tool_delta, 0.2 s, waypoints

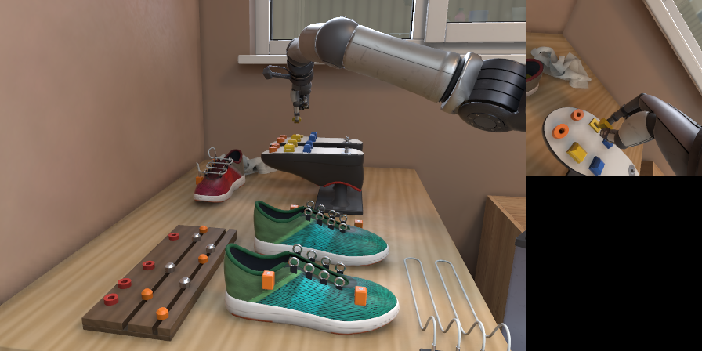R 96 171 1229, 0 100 0, 17 0 99, 3, tips 13 28 104, 13 48 105, 5 38 53, -8 36 47. Base. Camera 382, 0 27 96, 100 0 0

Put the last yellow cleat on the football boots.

R495519518499500503497t501511496i502488495m500499501r500500500 B500500500
